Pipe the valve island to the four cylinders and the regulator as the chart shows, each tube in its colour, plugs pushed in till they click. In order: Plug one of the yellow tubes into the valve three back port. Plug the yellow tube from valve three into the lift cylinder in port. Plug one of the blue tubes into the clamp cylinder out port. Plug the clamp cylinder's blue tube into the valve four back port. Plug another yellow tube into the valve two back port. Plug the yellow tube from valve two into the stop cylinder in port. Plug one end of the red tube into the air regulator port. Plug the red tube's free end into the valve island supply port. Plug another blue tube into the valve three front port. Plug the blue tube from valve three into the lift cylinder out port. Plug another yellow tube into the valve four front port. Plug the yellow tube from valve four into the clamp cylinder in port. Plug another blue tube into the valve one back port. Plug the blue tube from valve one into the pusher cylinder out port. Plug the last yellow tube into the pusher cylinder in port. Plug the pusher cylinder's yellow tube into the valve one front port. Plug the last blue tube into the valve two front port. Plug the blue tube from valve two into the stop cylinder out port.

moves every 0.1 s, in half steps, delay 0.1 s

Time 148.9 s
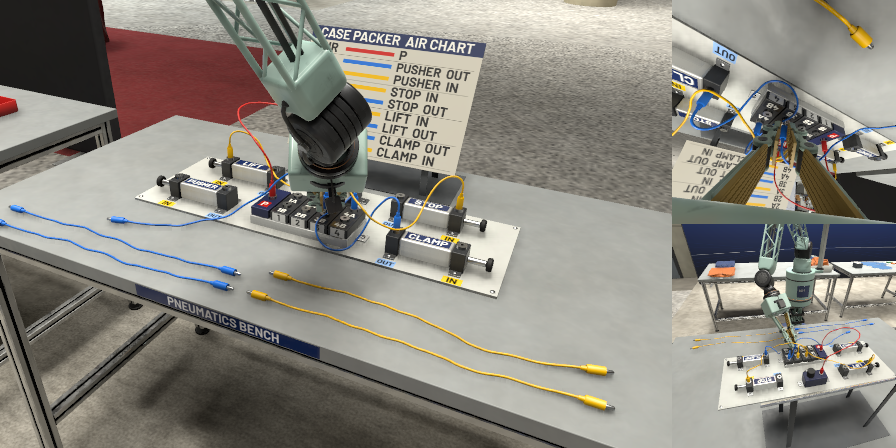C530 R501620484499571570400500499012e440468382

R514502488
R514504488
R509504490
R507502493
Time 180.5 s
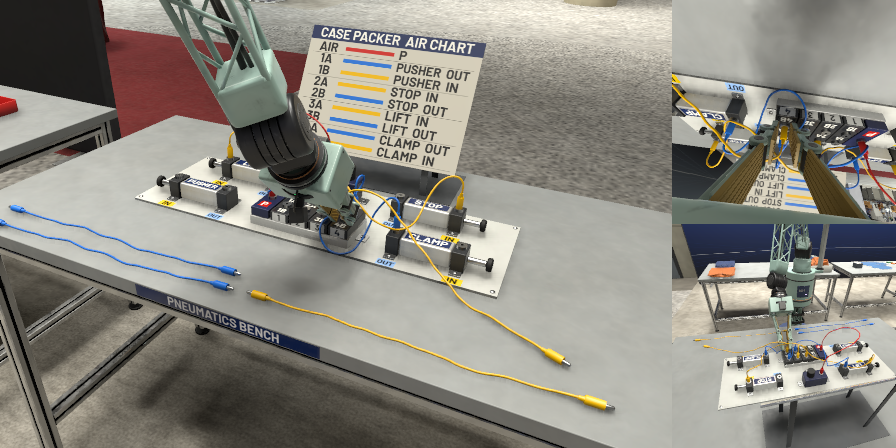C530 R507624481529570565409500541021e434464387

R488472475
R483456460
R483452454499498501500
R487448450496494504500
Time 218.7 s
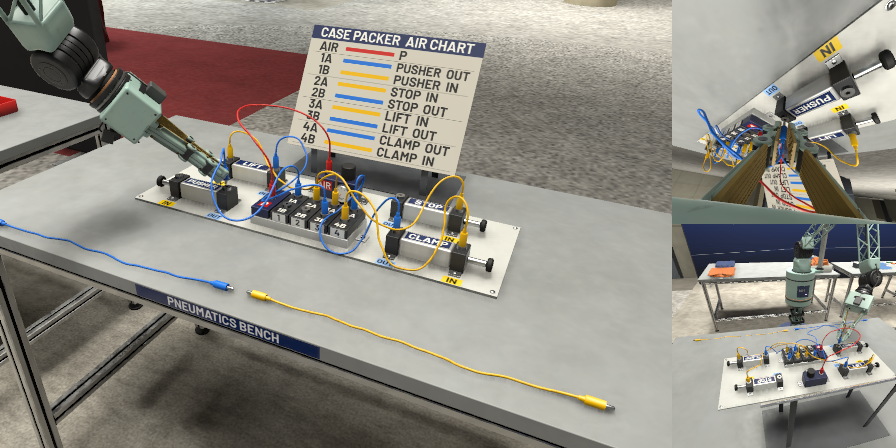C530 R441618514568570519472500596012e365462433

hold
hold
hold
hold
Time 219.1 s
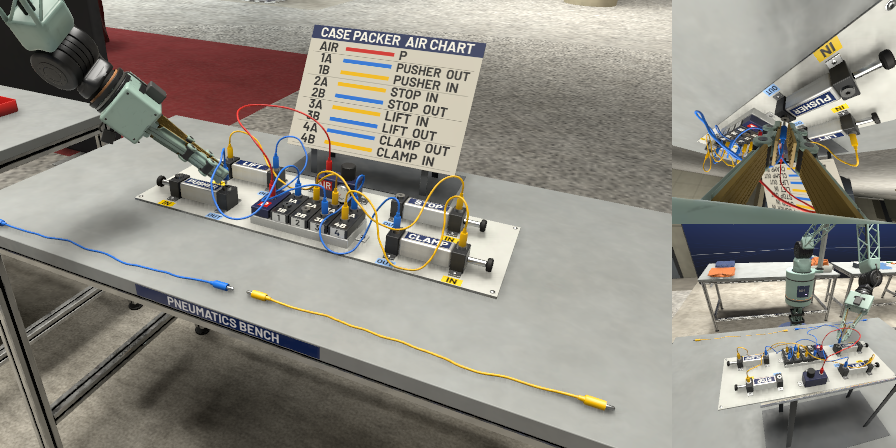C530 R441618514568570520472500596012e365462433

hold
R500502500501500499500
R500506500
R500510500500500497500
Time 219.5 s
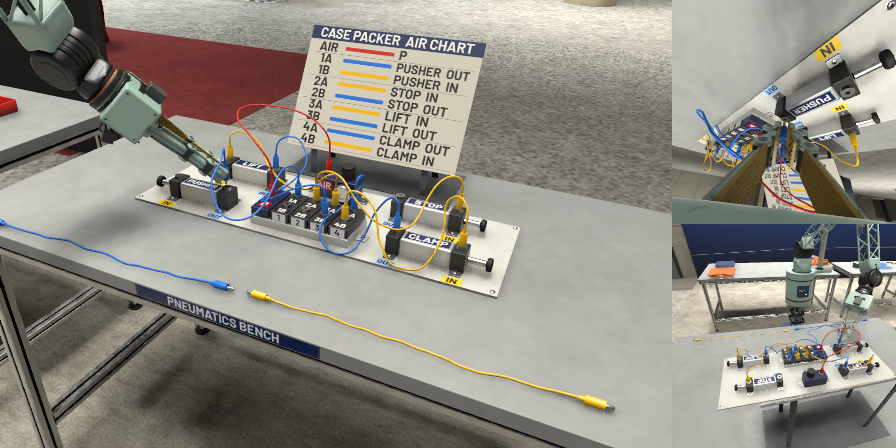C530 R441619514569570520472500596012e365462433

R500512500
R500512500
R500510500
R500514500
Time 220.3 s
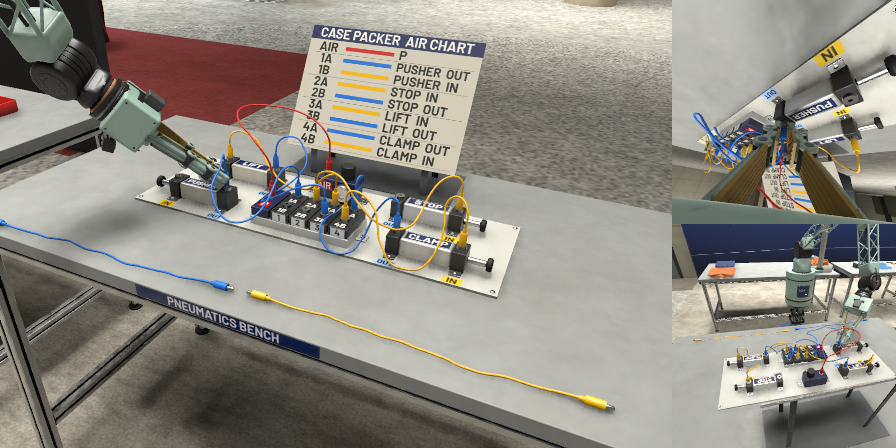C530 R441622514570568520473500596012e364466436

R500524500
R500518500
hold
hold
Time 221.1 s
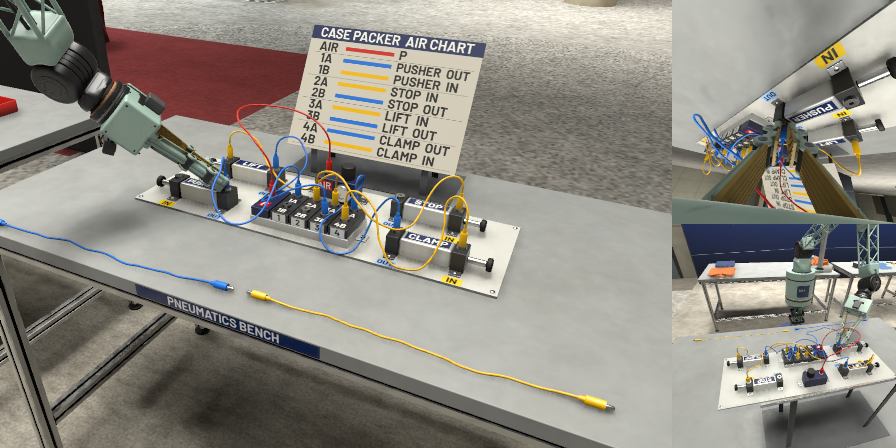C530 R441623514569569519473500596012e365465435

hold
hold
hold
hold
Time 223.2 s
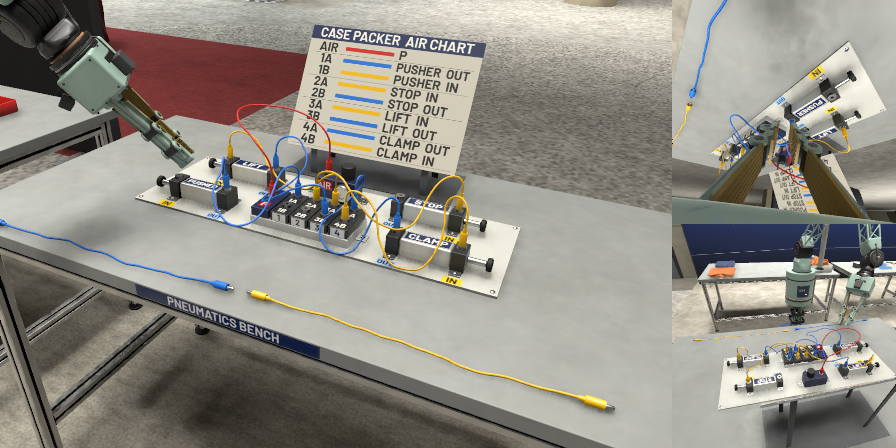C530 R429604499555582517480493598021e361441416

R547496440500512535500
R545504451499510534500
R542506454501510531500
R541504459501510528500
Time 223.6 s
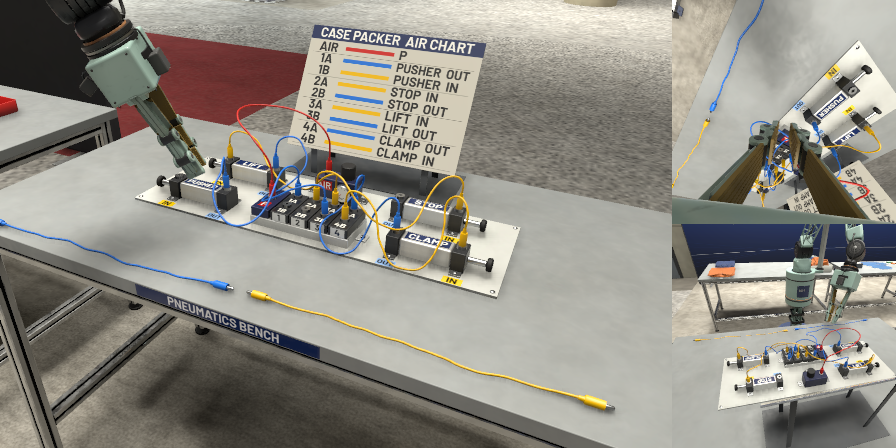C530 R439604487536592515490488599021e375436406

R539504460501508528500
R541504459501508528500
R543502456503510530500
R545504454503510532500
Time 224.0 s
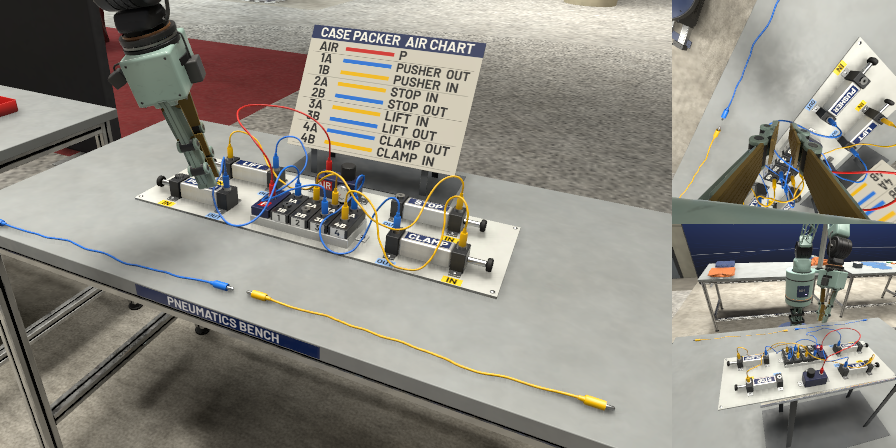C530 R447605478519597514499486599021e388436399

R549506450503510535500
R553506445503510538500
R557510444503512538500
R557510444503512538500
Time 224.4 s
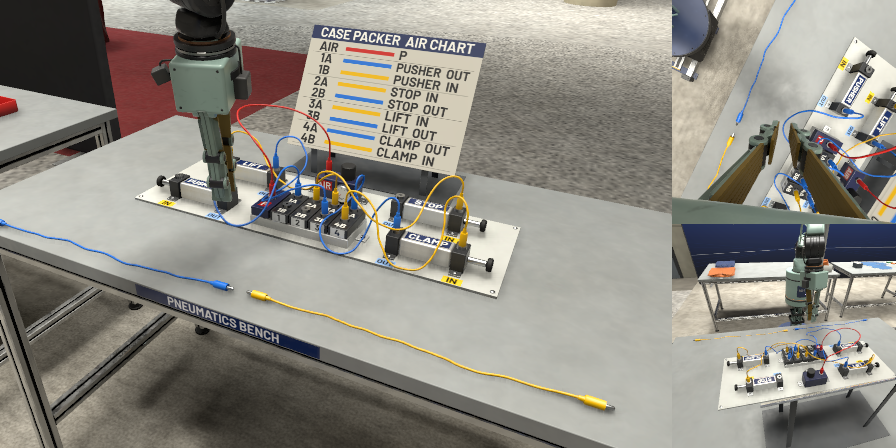C530 R458606467495599515511486598021e405441391

R557508441504512539500
R558508440504512539500
R560510438504512539500
R561514437503512538500
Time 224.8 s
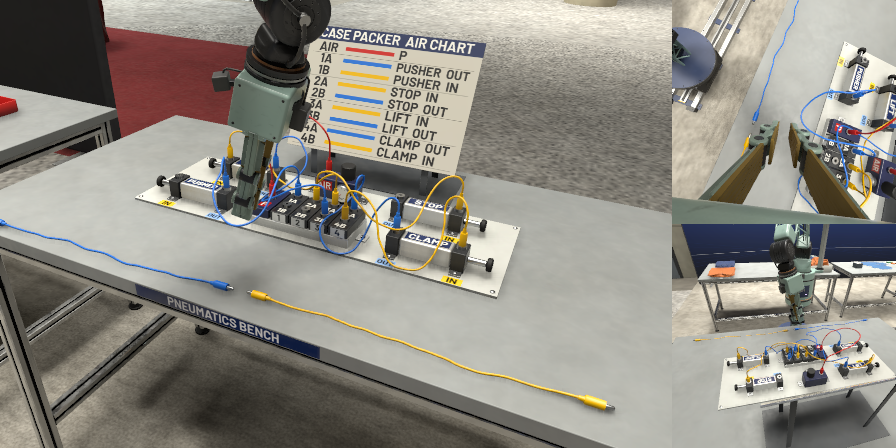C530 R470607454469593519523488597021e426451383

R564518434503512538500
R565520429503512538500
R561526431504512537500
R554534435503510532500
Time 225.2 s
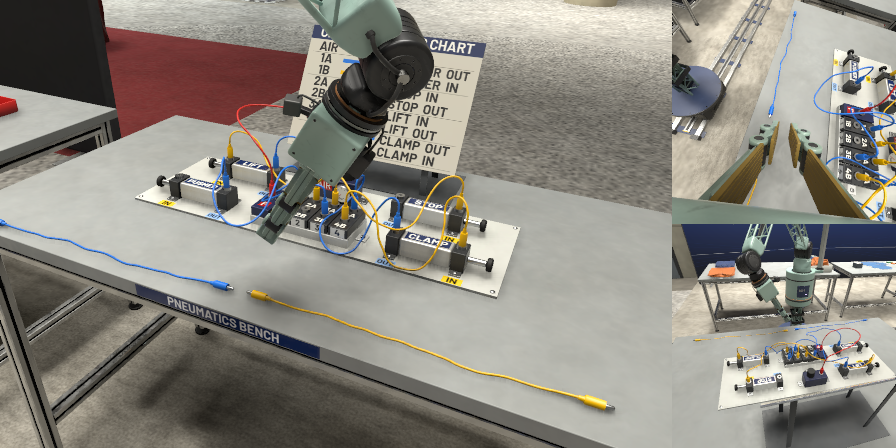C530 R483611440448582524534494594021e447469373

R542542446501508528500
R529546459501506523500
R519546471502506515500
R509542481502504510500
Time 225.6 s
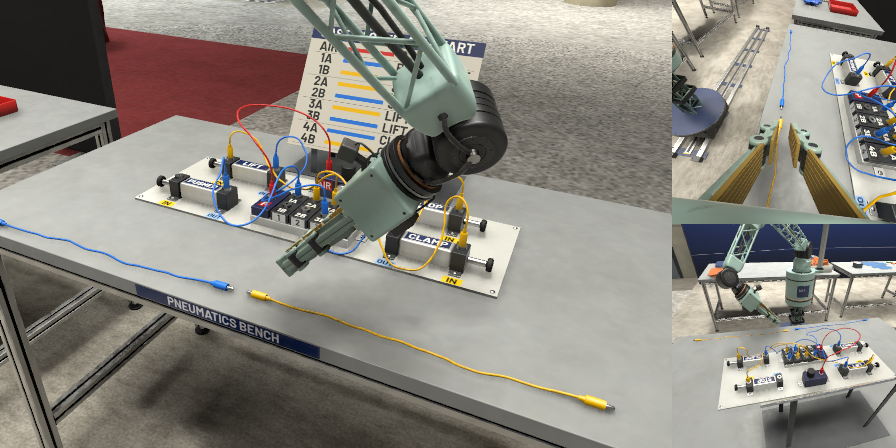C530 R490620431436572528539499592021e460486367

R504534487
R502526491
R501512496
R501504499
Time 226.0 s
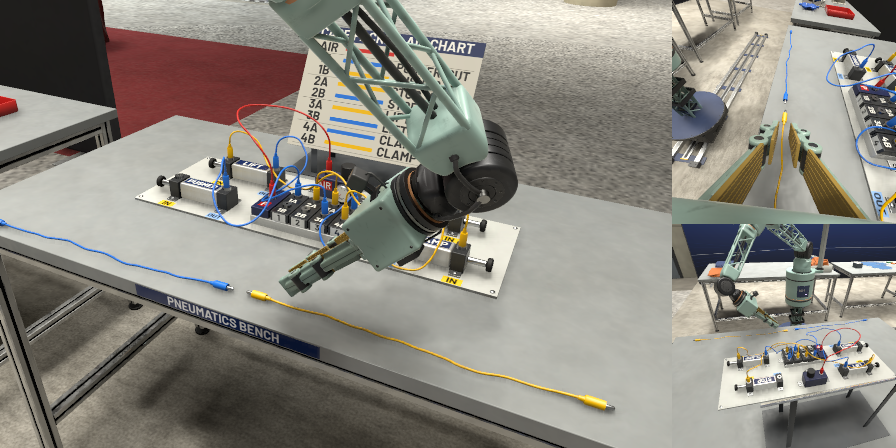C530 R491626429435570529540500592021e463491366

hold
hold
R485506508
R468514514
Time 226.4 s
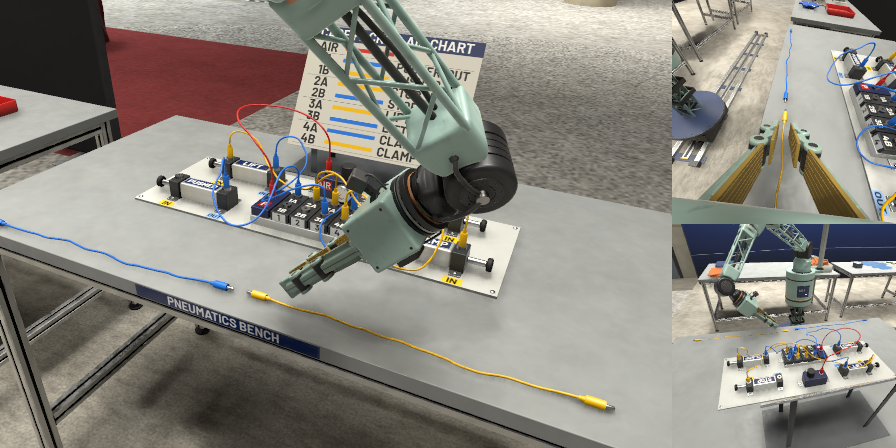C530 R490626429435571529540500592021e463490367

R454522520
R450526522
R456526522
R464526518
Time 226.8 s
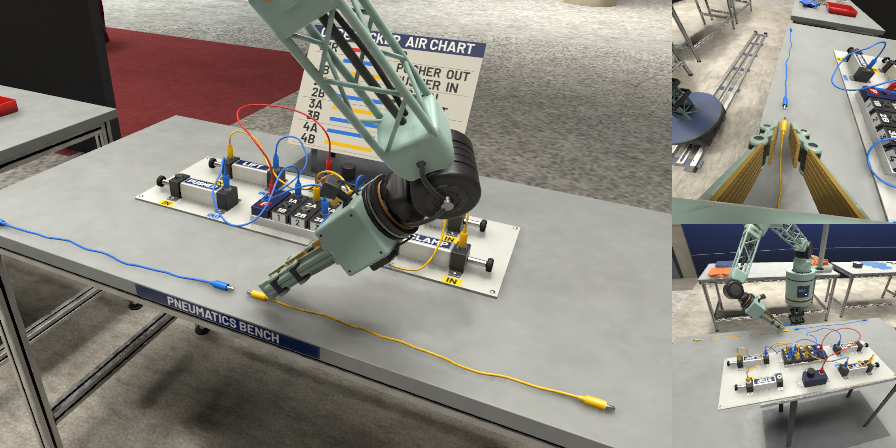C530 R480631434435571529540500592021e460489372

R478522509
R487520505
R496512502
hold
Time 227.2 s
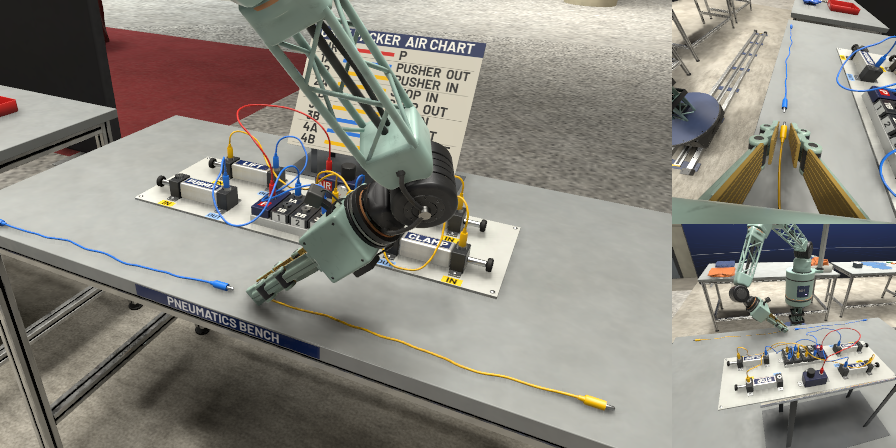C530 R477636435435571529540500592021e459490374

hold
R500500500500502500479
hold
R500500500500500500500
hold
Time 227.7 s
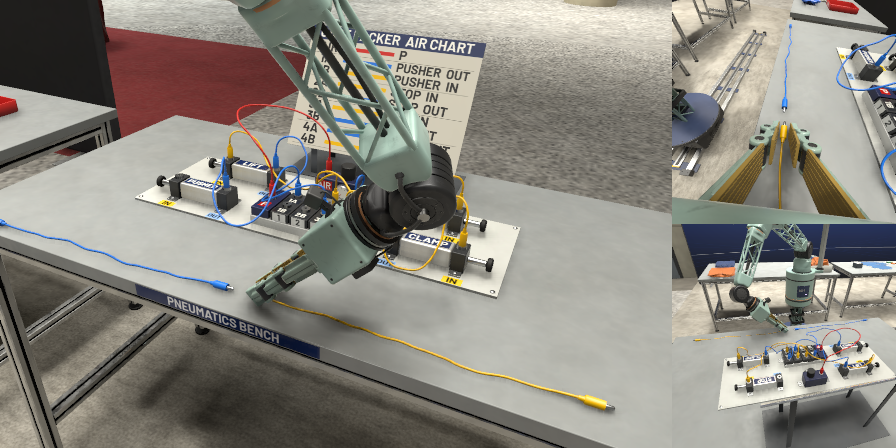C530 R476636435435571529541500591013e459490373

hold
hold
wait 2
R496482504
R492462509499500499500
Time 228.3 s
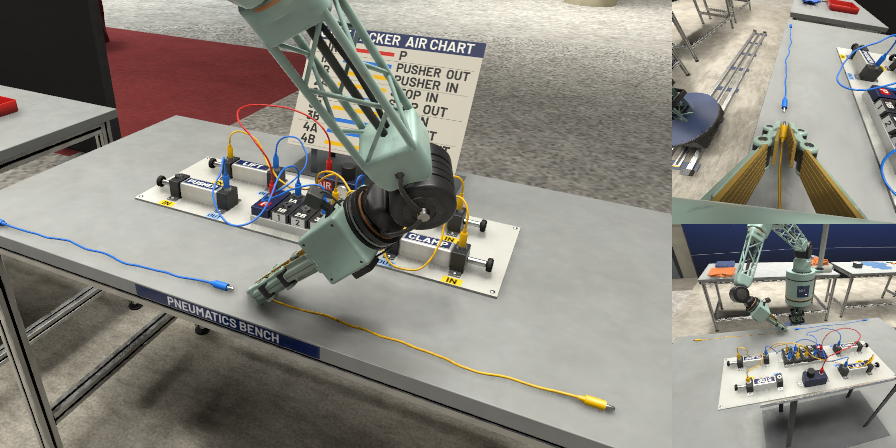C530 R476634436435570529541500591012e459489373

R485440513498496490500
R480432519495492482500
R473430527493490472500
R469436531491488465500
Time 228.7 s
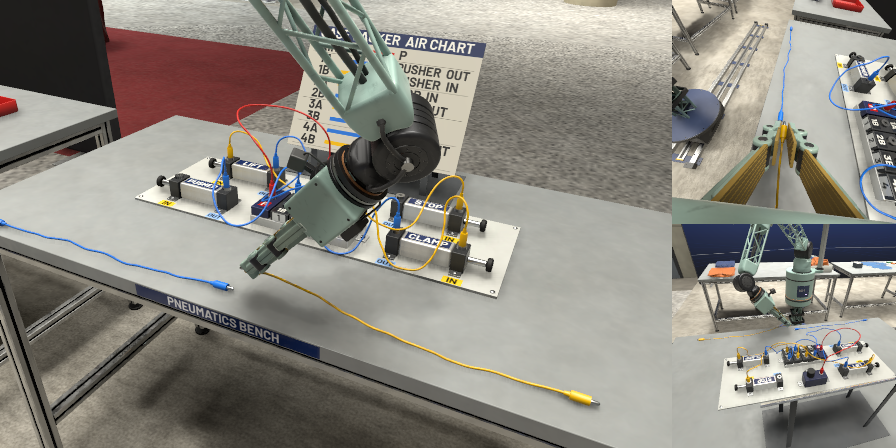C530 R472621440443578526537497593012e447471375

R462444536490486464500
R461452540490484464500
R459462541490484464500
R456468541489484465500
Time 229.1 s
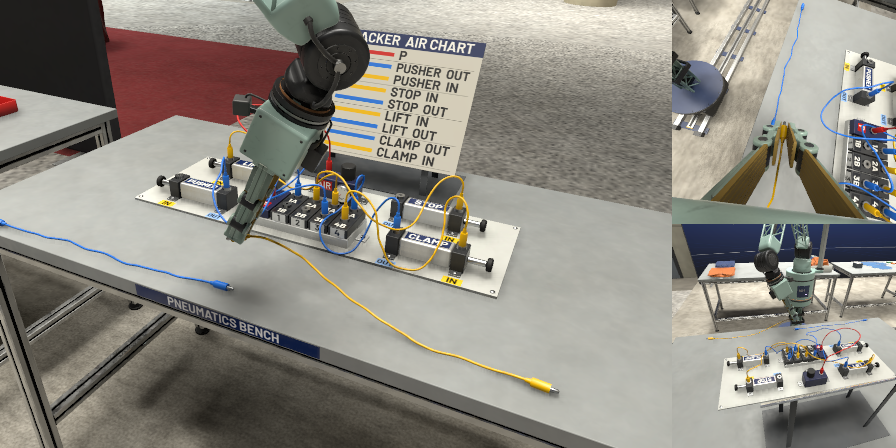C530 R464610448464592516526494596012e426451382

R455474543491484465500
R455480543490484464500
R454482542490484464500
R452484543490484466500
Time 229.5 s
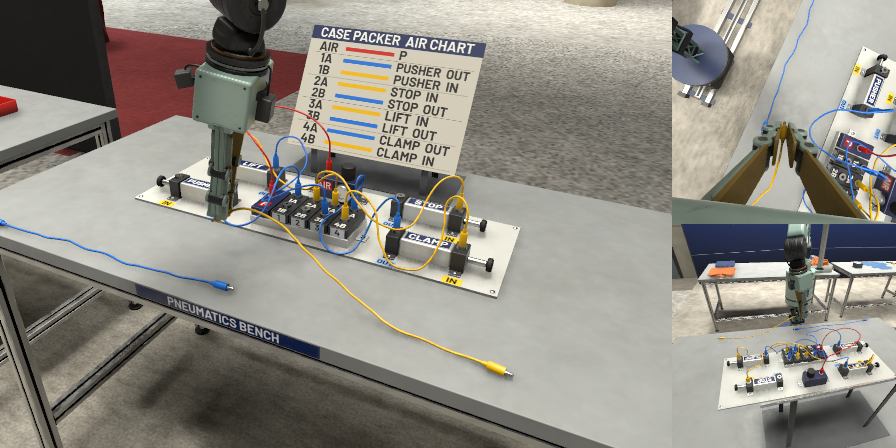C530 R454606457488599507513495599012e406440389

R451488542490482466500
R451492542491480465500
R449496543493480466500
R448496545492480468500
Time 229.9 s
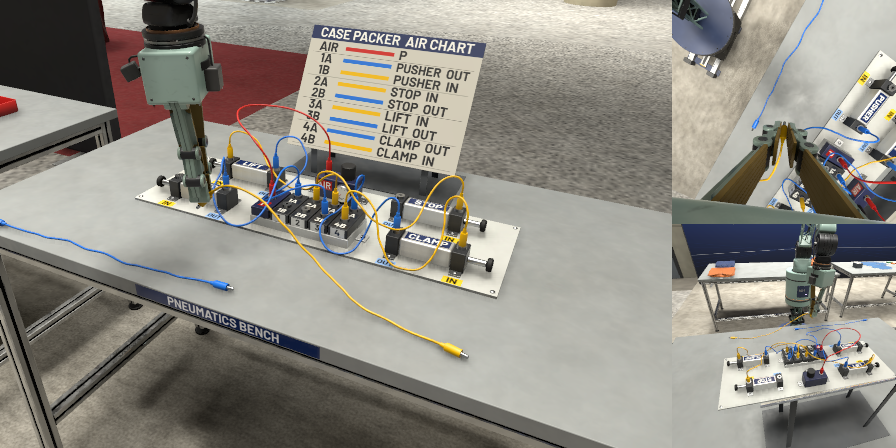C530 R443604466511599501497499600012e388435397

R448498545493478469500
R445502545494476468500
R443504548497476470500
R440504548497474470500
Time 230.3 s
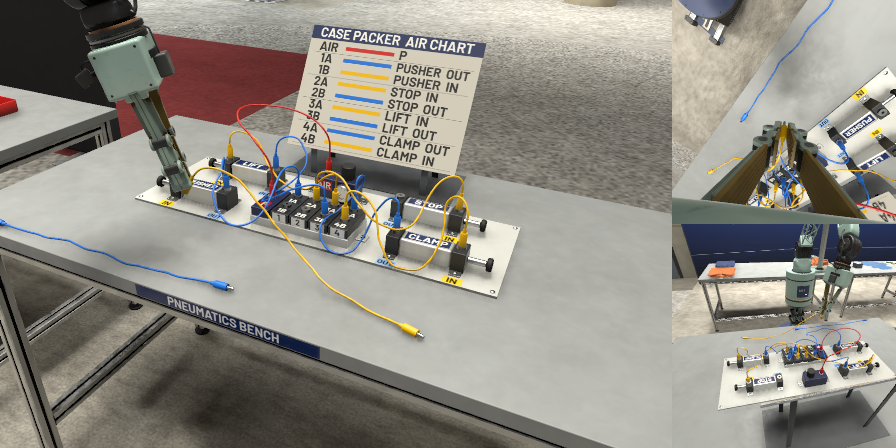C530 R431604476533594501481506598012e372434405

R440506551500472473500
R436506552503472476500
R434506554506470479500
R434504554510470480500
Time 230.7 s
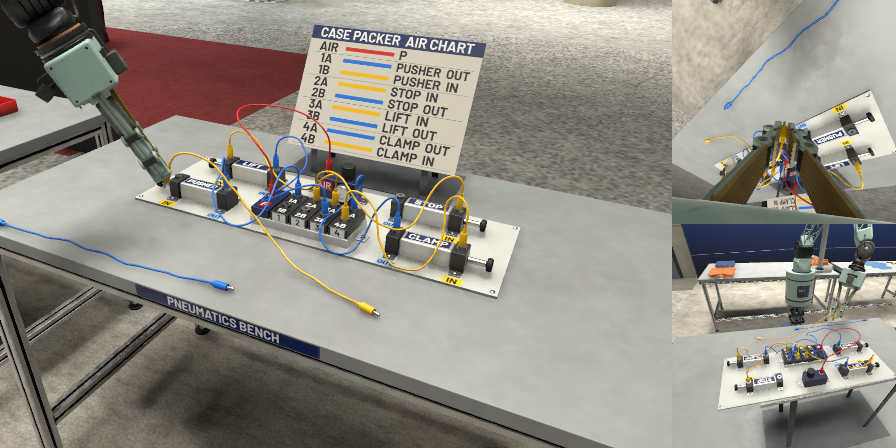C530 R418605487549587511462510592012e358435412

R436504552513472482500
R438506552515474487500
R441508555515474489500
R444512560517476491500
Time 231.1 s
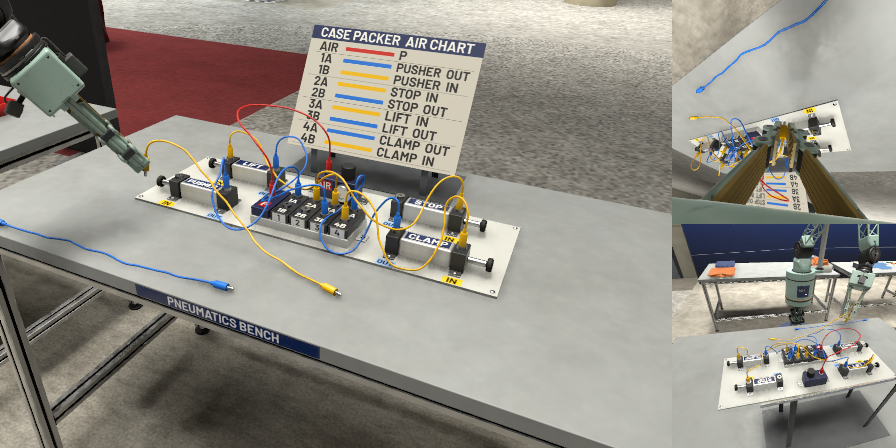C530 R404606499554579529446507584012e347437416

R463518567519478491500
R492530571518480492500
R523534567515486495500
R543532556510492498500
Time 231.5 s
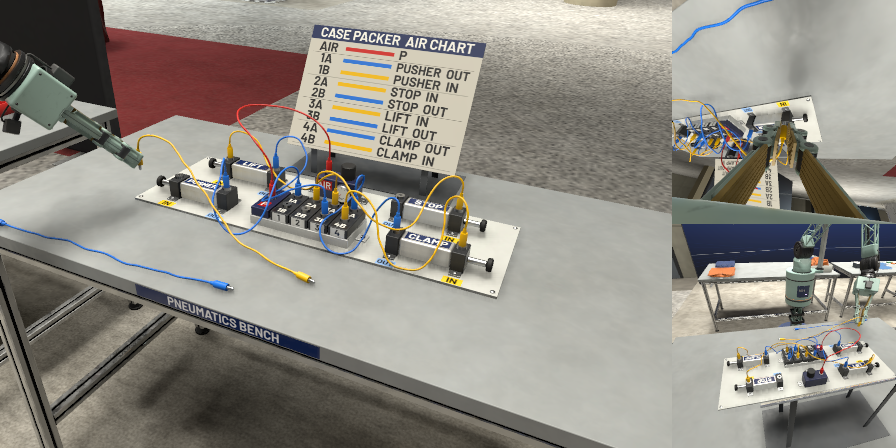C530 R400612514554572544436502577012e346445424

R550524543
R548520533
R541516527
R535510524
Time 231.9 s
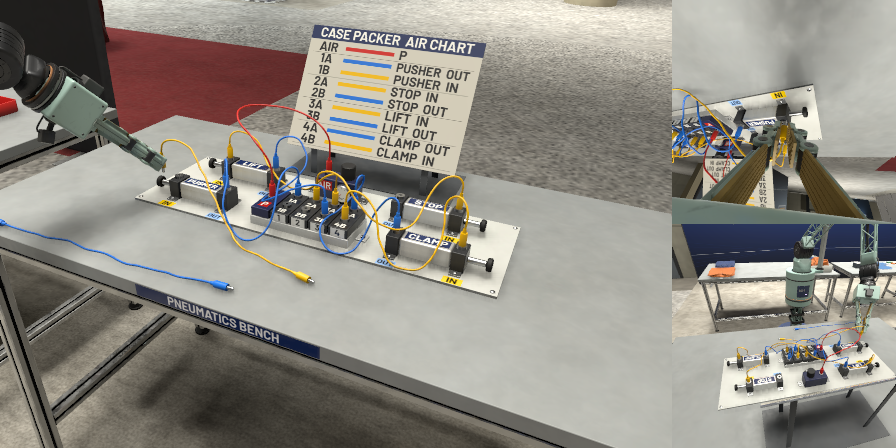C530 R409617522553571546435500576012e353452429

R529508519
R525506515
R517504511
hold
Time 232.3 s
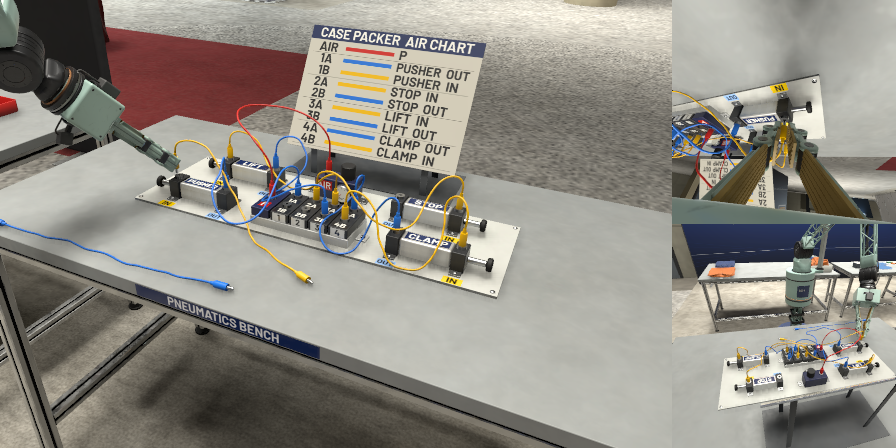C530 R414618525553571546434500576012e356455430

hold
hold
hold
hold
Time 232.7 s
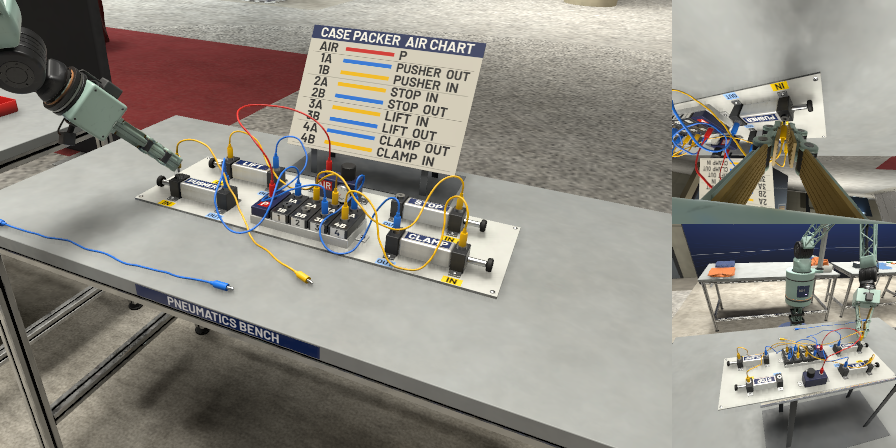C530 R414618526553571546434500575012e356455430

hold
hold
hold
hold
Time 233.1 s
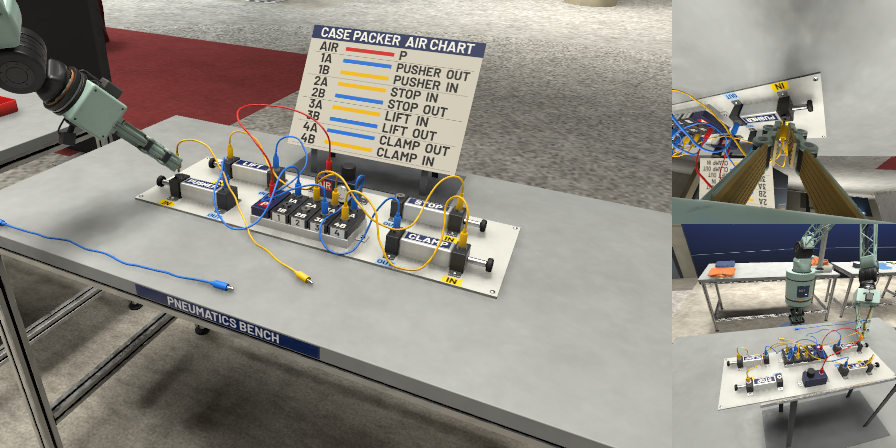C530 R414618526553571546434500576012e356455430

hold
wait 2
R500502500
R500504500
R500508500
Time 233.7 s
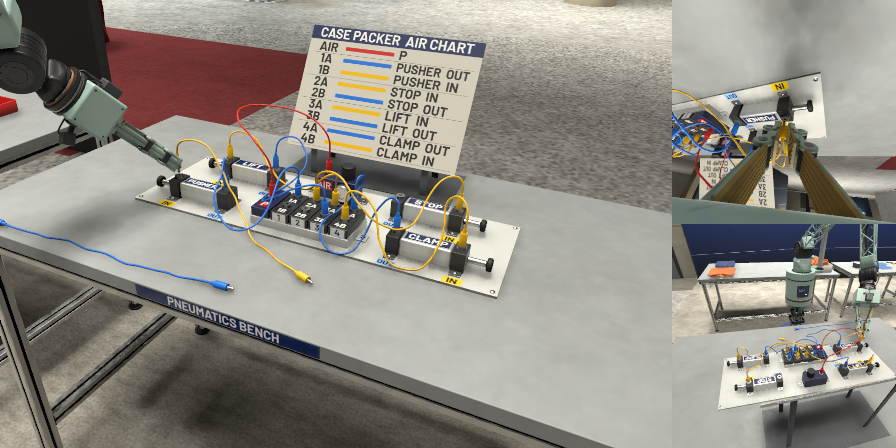C530 R414618526553571546434500576012e356455430

R500510500
R500512500
R500512500
R500512500
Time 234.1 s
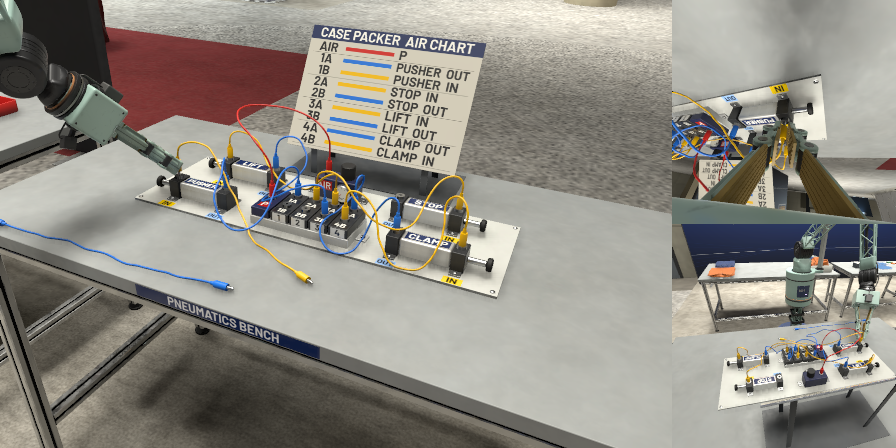C530 R414620526554571546435500576012e356457432

R500516500
R500518500
R499518499
R499522499
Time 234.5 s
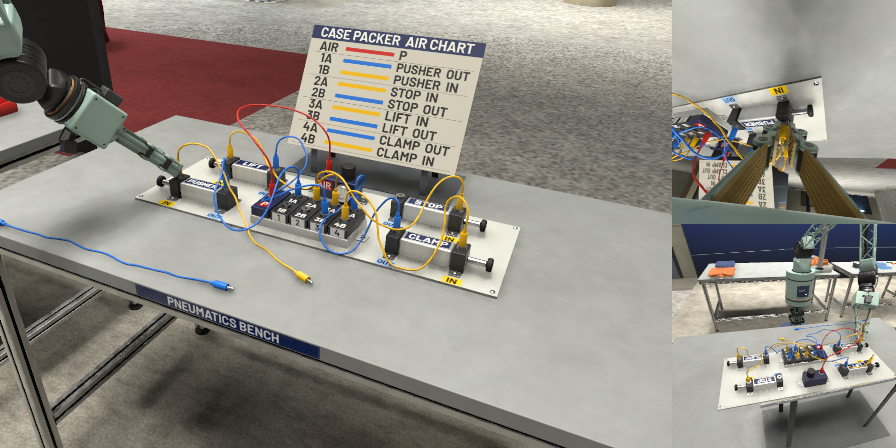C530 R414622525554570547435500576012e356458433

R501524499
R501520499
hold
hold
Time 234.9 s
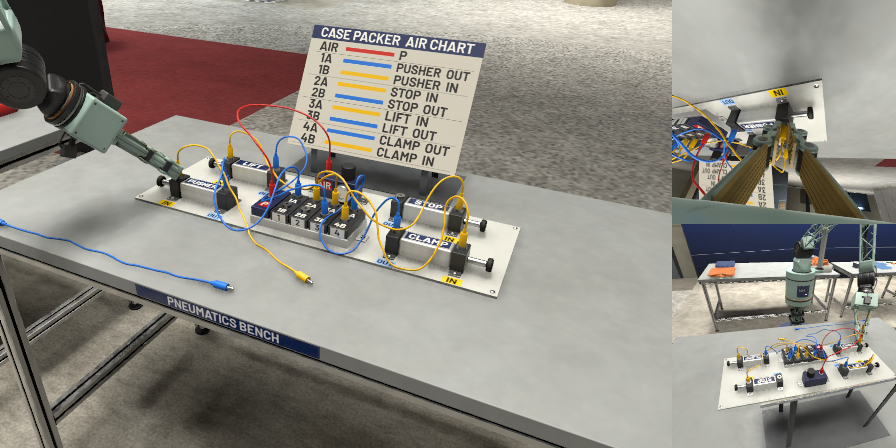C530 R414623525555569547434500576012e356459433

R500506500
R501498501
R501496501
hold
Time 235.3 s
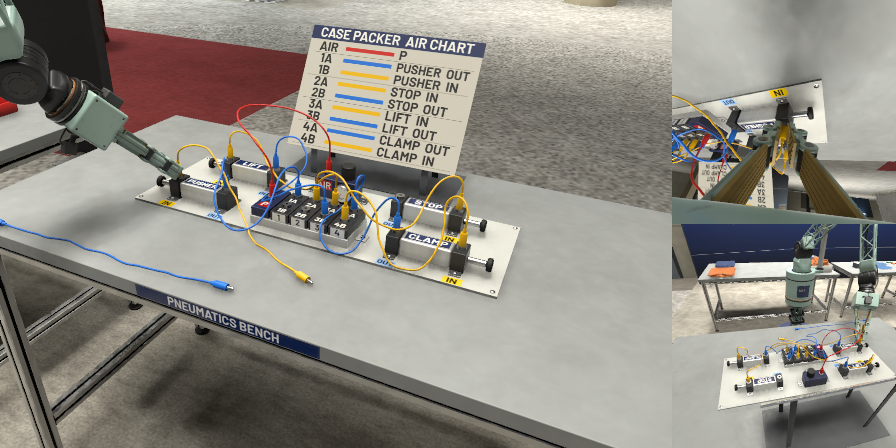C530 R414623526553572545435501576012e356458433

R500498500504498498500
hold
hold
R500498500499502499510
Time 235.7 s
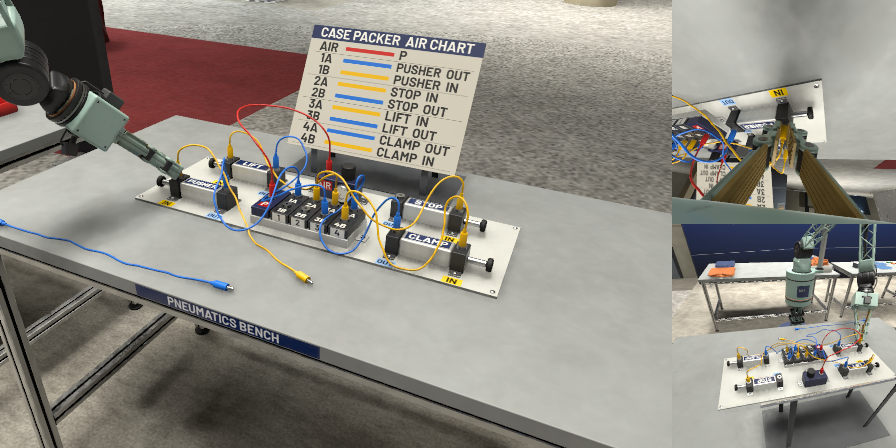C530 R414623526553572545435500576012e356458432

R500500500503500497509
hold
hold
hold
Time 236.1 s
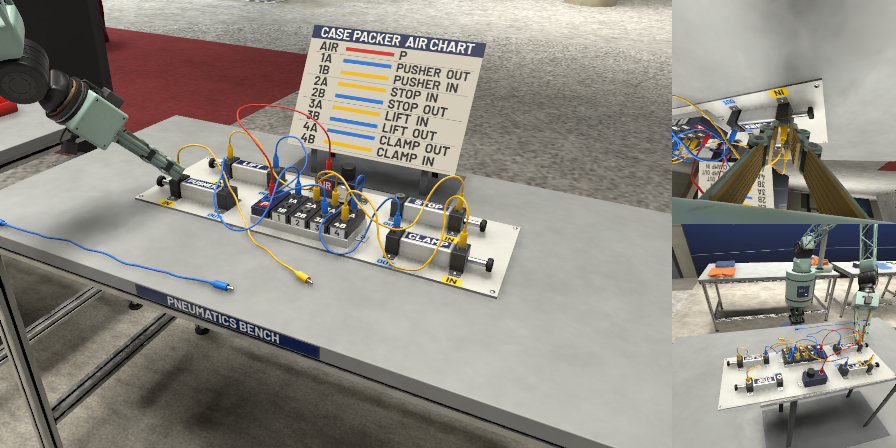C530 R414623525554571546435501576021e356458433

hold
hold
hold
R490488491
R479472481
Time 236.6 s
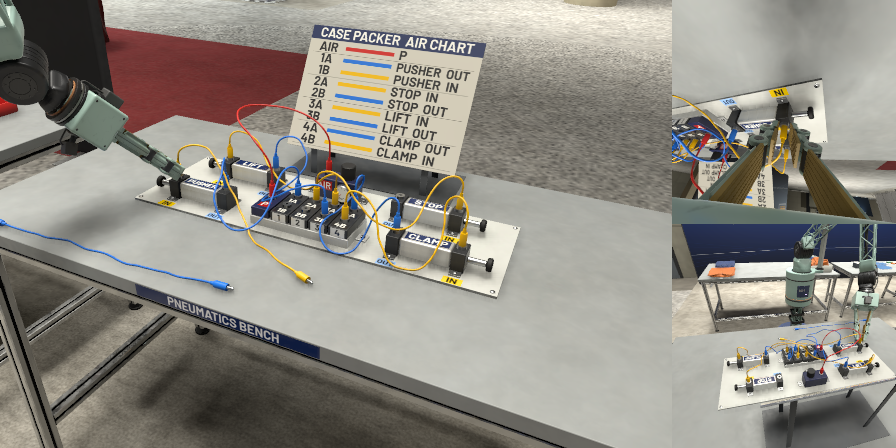C530 R414623525554571546435500576021e356457432

R466456472
R463450463497498500500
R465440449491488495500
R475438436483478489500
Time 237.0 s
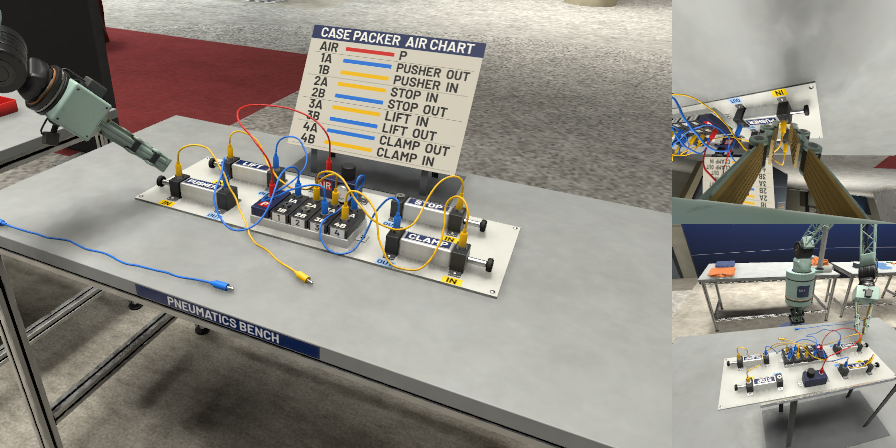C530 R407613519553570547433501574021e350446424

R500452429477474487500
R528470428475474485500
R550490434475476485500
R557502444473476486500
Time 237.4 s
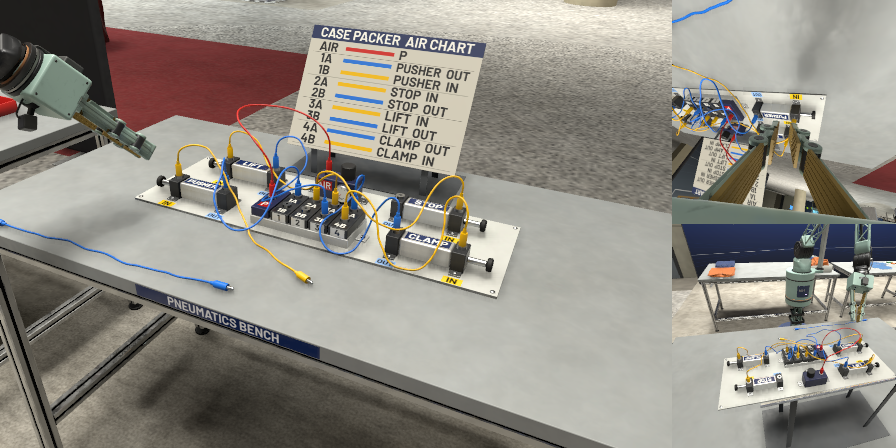C530 R408603504552572547421519558021e354436413

R556506454470478486500
R555506455470480486500
R551504460470482489500
R549506464468484490500
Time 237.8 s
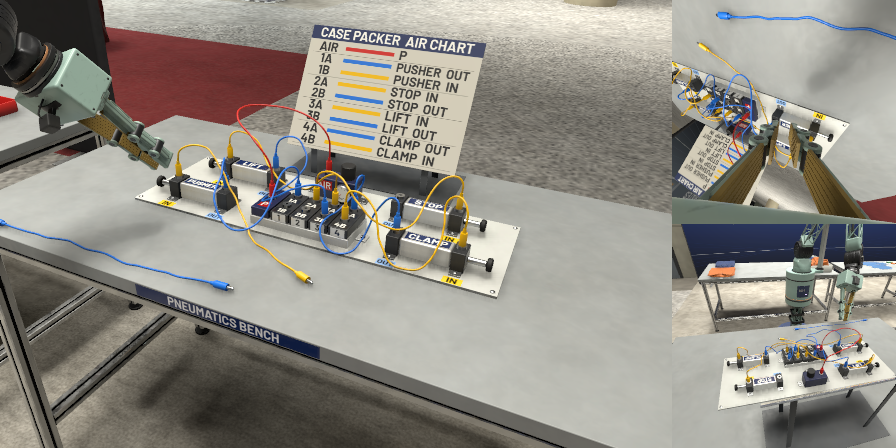C530 R420604493552575541415538537021e361434409

R544504467468486490500
R537502472470486491500
R534502475471488493500
R533502476473488494500
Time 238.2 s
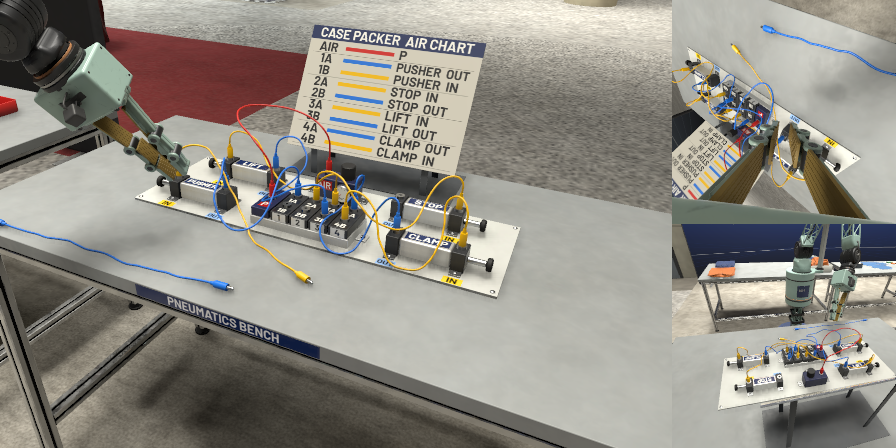C530 R429605487552580530415549517021e366434407

R532504477472488496500
R532500477472490496500
R532502477470490494500
R533502479469488496500
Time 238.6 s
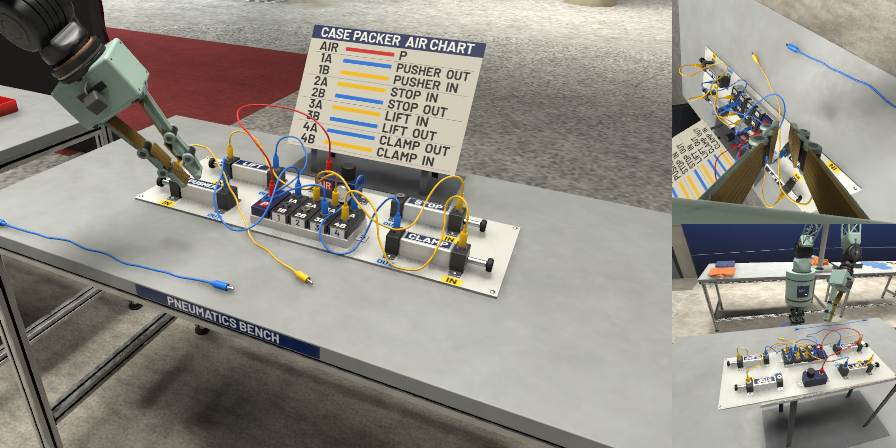C530 R436605482552583518415553499021e369435408

R533502479467486497500
R534500477464486497500
R534500477463486499500
R536504479465486500500
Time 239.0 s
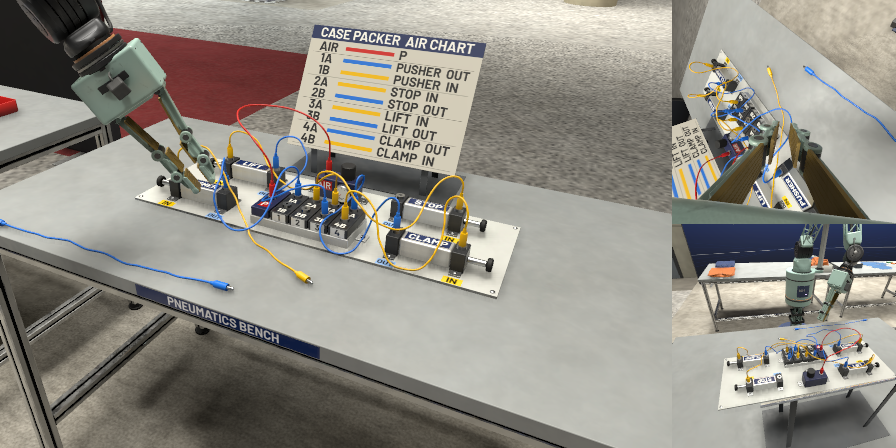C530 R444605477552585503418552477021e372439410

R536504479465486500500
R536504479463486499500
R536506479462486500500
R537508480463486502500
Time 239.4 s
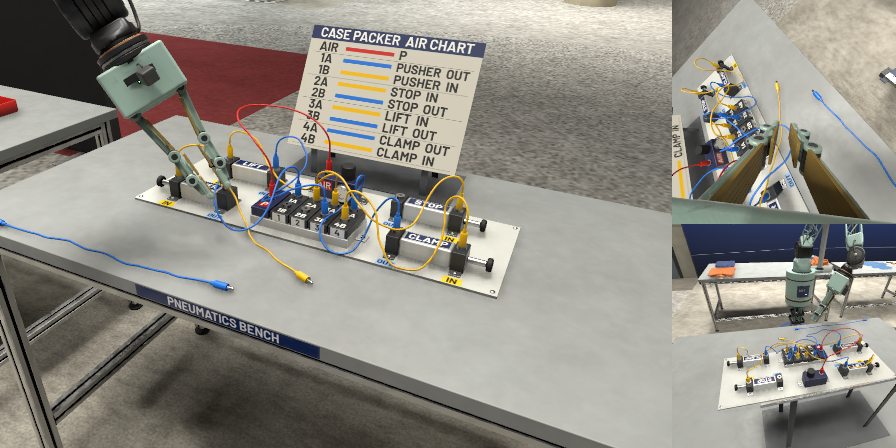C530 R451606472552584486421541455021e377446415

R536512482465486503500
R536516482466486501500
R536520479465484500500
R537524477465484500500
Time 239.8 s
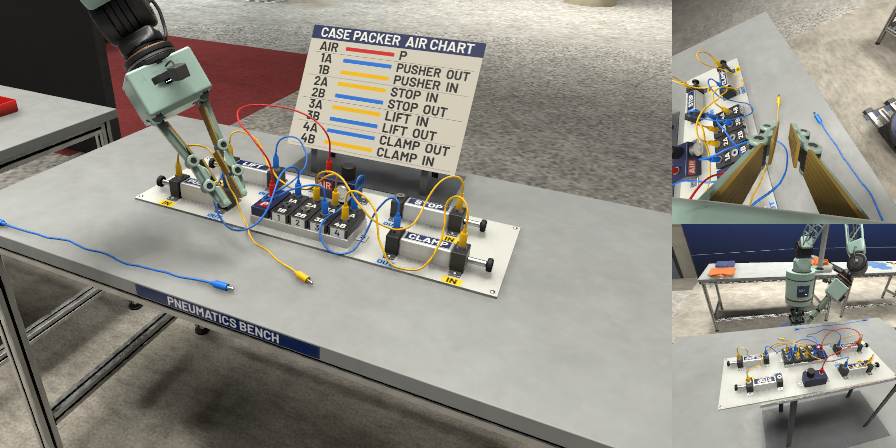C530 R459609468551580470425524438021e382456422

R536528479466484501500
R535534480468484503500
R529536483475488501500
R522532488483492501500
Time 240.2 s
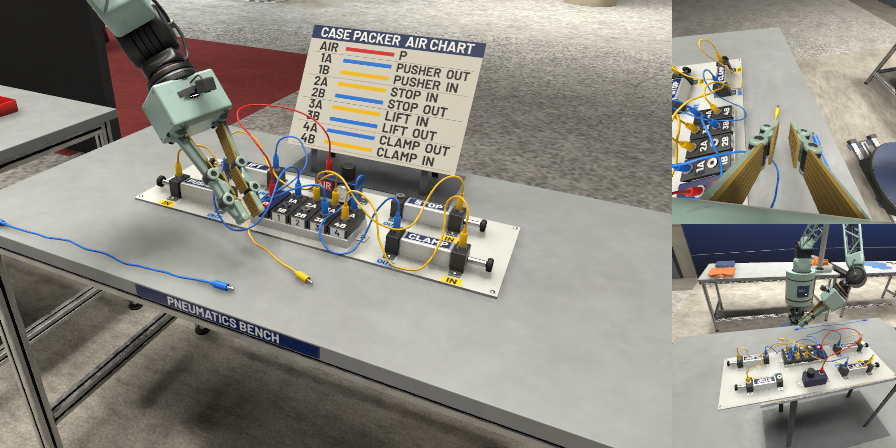C530 R467615463552573457433504426021e388468428

R516524488490494499500
R512520490
hold
R503502500
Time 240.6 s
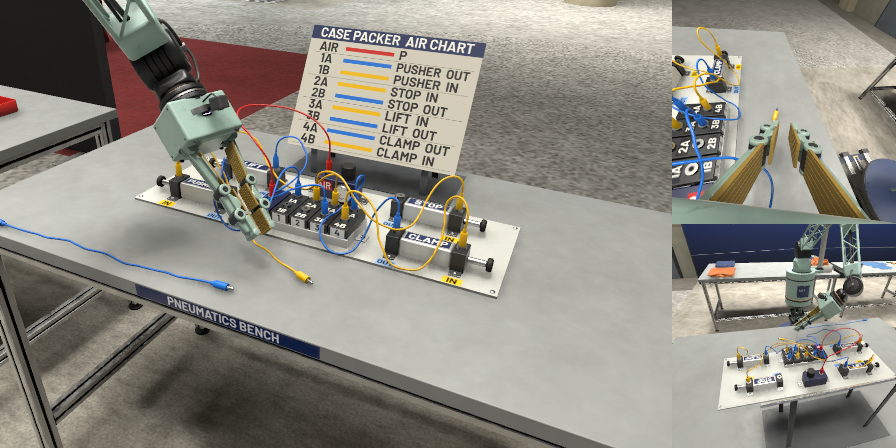C530 R470621461554571454435499424021e390472430

hold
hold
hold
hold
R513510495500502500500
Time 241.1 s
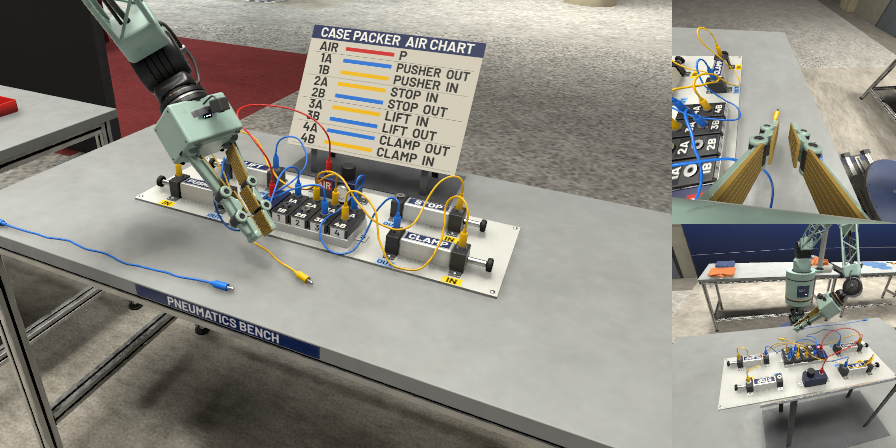C530 R470620461554571454435500424021e390472430

R529518489500504500500
R546528483500508500500
R552532479500510500500
R554536479500510500500
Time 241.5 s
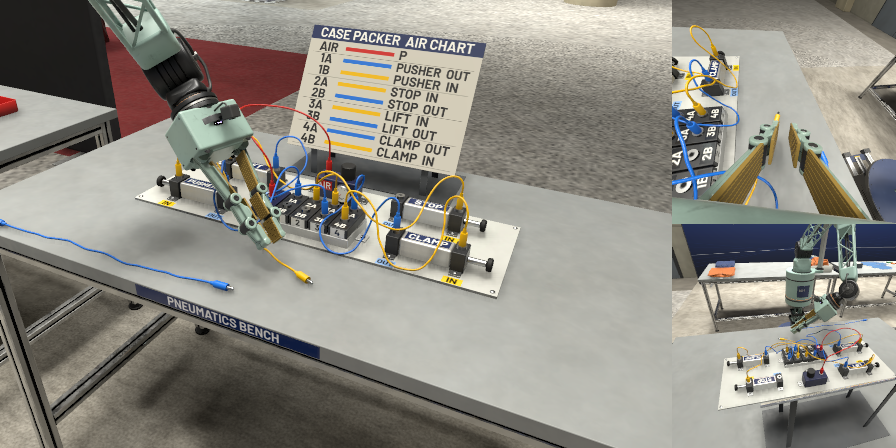C530 R477625458552571451432500427021e397478430

R552534479501508499500
R542532484501504499500
R532530486501502499500
R519526491
